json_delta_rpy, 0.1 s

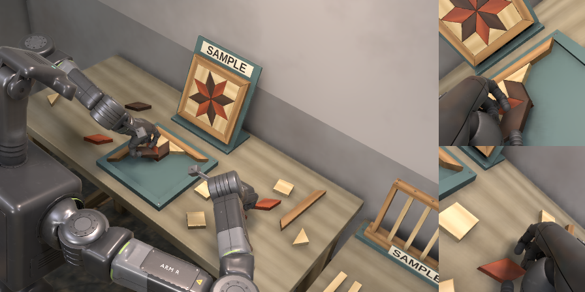R 477 -310 24, 0 4 -100, 100 10 0, 25, tips 16 19 107, 16 74 108, 6 43 74, -10 40 66, -21 39 60. L 459 3 43, 0 -7 -100, -100 0 0, 17, tips 17 -25 107, 17 -69 108, 6 -45 63, -10 -42 56, -22 -42 51. Base. Camera -311 -770 1074, 62 41 -67, 63 -77 10

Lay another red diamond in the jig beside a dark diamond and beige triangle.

{"right": {"position": {"x": 0.1, "y": 0.5, "z": -5.2}}, "left": {"position": {"x": -0.3, "y": 1.2, "z": -3.2}, "grip": 0.02}}
